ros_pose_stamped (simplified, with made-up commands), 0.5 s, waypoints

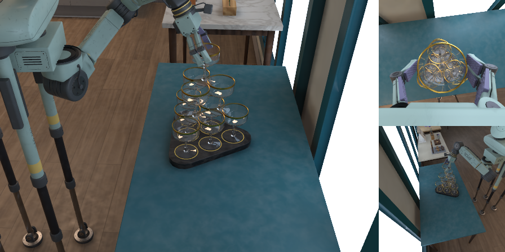R 693 -34 354, 48 -12 -87, -24 -97 1, 100. Base. Camera 575 -1188 933, 4 80 -60, 100 -5 1
pose: {position: {x: 0.6930, y: -0.0343, z: 0.3544}, orientation: {x: 0.960, y: -0.117, z: 0.252, w: 0.034}}
gripper: {position: 0.1003}
base: {forward: 0.0000, left: 0.0000, turn_left: 0.000}

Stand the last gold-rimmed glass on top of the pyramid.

pose: {position: {x: 0.6788, y: -0.0309, z: 0.4023}, orientation: {x: 0.960, y: -0.118, z: 0.252, w: 0.034}}
gripper: {position: 0.1200}
base: {forward: -0.0001, left: 0.0000, turn_left: 0.000}
